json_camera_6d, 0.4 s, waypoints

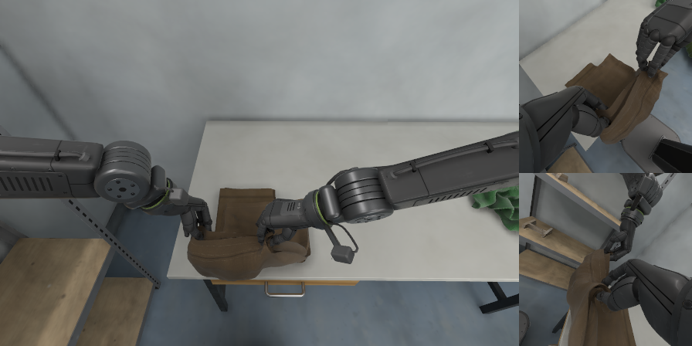R 21 134 464, -21 71 68, -94 -34 6, 0, tips 14 37 103, 19 51 106, 0 47 106, -10 41 102, -23 42 92. L -115 133 466, 19 95 26, -34 32 -88, 0, tips 9 -44 100, 18 -50 106, 1 -51 107, -11 -43 102, -24 -44 92. Base. Head 0 49. Camera 1504, 0 -66 -75
{"right": {"position": [0.021, 0.134, 0.464], "rotation": [-0.274, 0.621, -0.734, -0.939, -0.337, 0.065], "gripper": 0.000, "thumb": [0.014, 0.037, 0.103], "index": [0.019, 0.051, 0.106], "middle": [0.000, 0.047, 0.106], "ring": [-0.010, 0.041, 0.102], "little": [-0.023, 0.042, 0.092]}, "left": {"position": [-0.115, 0.133, 0.466], "rotation": [0.920, -0.078, -0.384, -0.343, 0.315, -0.885], "gripper": 0.000, "thumb": [0.009, -0.044, 0.100], "index": [0.018, -0.050, 0.106], "middle": [0.001, -0.051, 0.107], "ring": [-0.011, -0.043, 0.102], "little": [-0.024, -0.044, 0.092]}, "base": [0.000, 0.000, 0.000], "head": [0.000, 0.850]}

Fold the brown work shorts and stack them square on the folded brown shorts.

{"right": {"position": [0.023, 0.102, 0.513], "rotation": [-0.309, 0.737, -0.601, -0.938, -0.339, 0.066], "gripper": 0.000, "thumb": [0.019, 0.071, 0.079], "index": [0.016, 0.025, 0.094], "middle": [0.004, 0.034, 0.099], "ring": [-0.011, 0.041, 0.102], "little": [-0.023, 0.042, 0.092]}, "left": {"position": [-0.115, 0.104, 0.514], "rotation": [0.919, -0.078, -0.387, -0.331, 0.385, -0.862], "gripper": 0.000, "thumb": [0.018, -0.070, 0.080], "index": [0.016, -0.025, 0.093], "middle": [0.004, -0.037, 0.099], "ring": [-0.010, -0.042, 0.102], "little": [-0.023, -0.044, 0.092]}, "base": [0.001, 0.000, 0.000], "head": [0.000, 0.851]}
